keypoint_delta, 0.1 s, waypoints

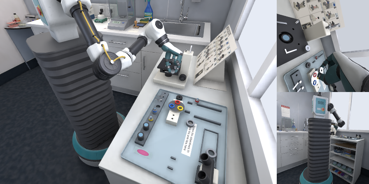R 169 396 638, -5 88 -47, 100 2 -6, 7, tips 16 31 124, 16 62 125, 7 45 63, -10 43 56, -22 42 51. Base. Camera 1382, -2 65 76, 100 3 0

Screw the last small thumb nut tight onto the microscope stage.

R483498528537503499522503511t502517495i502484495m500500500r500500500l500500500 B500500501
